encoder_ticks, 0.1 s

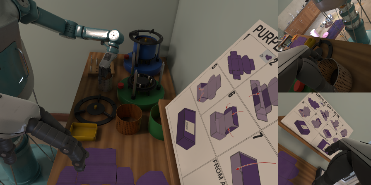R joints 105 77 -64 106 -105 74 -151, 523 -408 445, 29 0 -96, 96 0 29, 96, tips 15 -12 123, 21 106 124, 4 106 125. L joints 36 49 -25 87 91 -95 -86, 426 319 75, 1 0 -100, 23 97 0, 66, tips 15 8 124, 15 -101 125, 7 -44 71. Torso joints 305. Base. Camera 654 -555 710, -3 78 -63, 99 12 10
3245,2924,1322,3258,856,2896,331,96,15,-12,123,21,106,124,4,106,125,2455,2604,1764,3033,3084,965,1067,66,15,8,124,15,-101,125,7,-44,71,305,0,0,2048

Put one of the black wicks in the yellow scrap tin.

3245,2924,1322,3258,856,2896,331,96,15,-12,123,21,106,124,4,106,125,2456,2605,1765,3034,3085,964,1069,66,15,8,124,15,-101,126,7,-44,74,305,0,0,2048
